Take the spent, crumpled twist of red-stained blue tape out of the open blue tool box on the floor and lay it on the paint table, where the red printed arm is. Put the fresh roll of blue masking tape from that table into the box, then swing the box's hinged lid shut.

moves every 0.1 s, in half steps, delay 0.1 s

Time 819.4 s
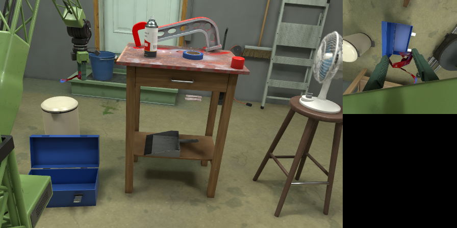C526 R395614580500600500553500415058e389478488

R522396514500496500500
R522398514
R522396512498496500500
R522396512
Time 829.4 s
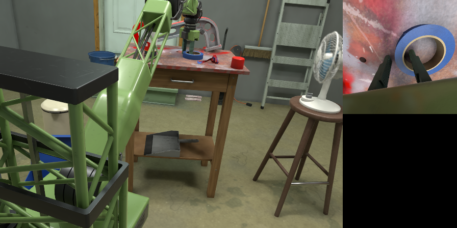C526 R528591629500600500566500425044e495515519

R500500500500500500460
hold
hold
hold
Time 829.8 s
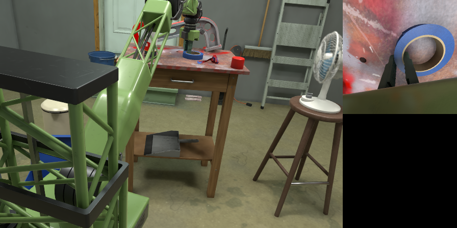C526 R528591629500600500566500425019e495515519

hold
hold
R500480500
R500458498
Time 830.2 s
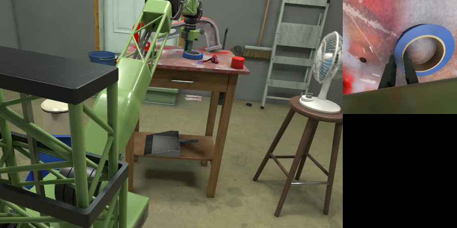C526 R528590629500600500566500425018e495515519

R497438485500498500500
R492428468
R483434438500496500500
R477452415
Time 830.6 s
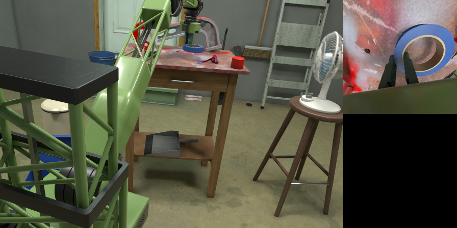C526 R526577624500600501567501425018e493505511

R471468401498496500500
R470482399498496500500
R472492397498496500500
R472496395498496500500
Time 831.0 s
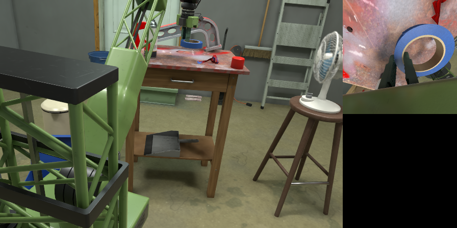C526 R520571602500600501569500428018e487486490

R470502397498496500500
R470504397500496500500
R472508397500496500500
R473512400498496500500
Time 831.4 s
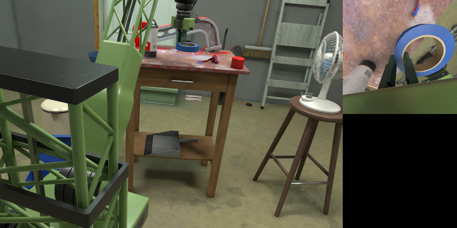C526 R514572579500600501571500430018e481473471

R474514410
R477514423498498502500
R484510442
R491506462498498500500
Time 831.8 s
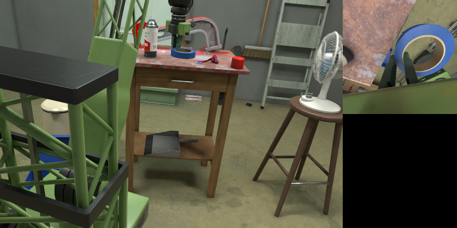C526 R509575560500600500573500431018e477466458

R495502481
hold
R500500502500500500500
hold
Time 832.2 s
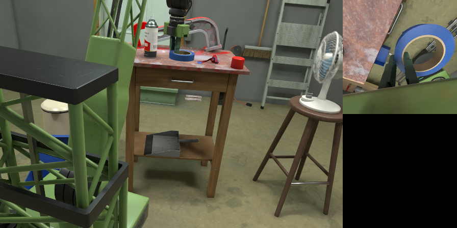C526 R508576557500600500573500432018e477466456

B500501500
B499506503
B497514508
B494524513
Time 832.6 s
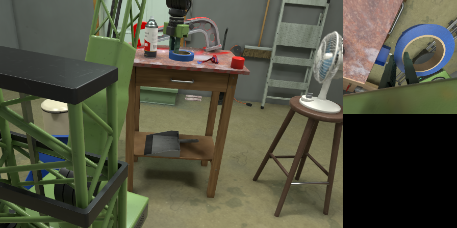C526 R505576558500600500574500432018e473466457

B492534518
B491543522
B490549526
B490555528
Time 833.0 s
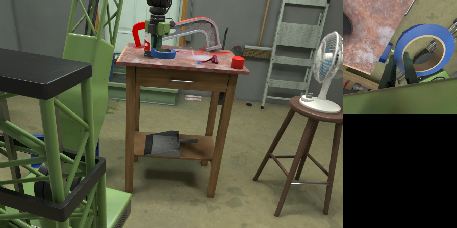C526 R478576561500600500577500437018e449466459

B491559530
B492561532
B493561532
B495560531
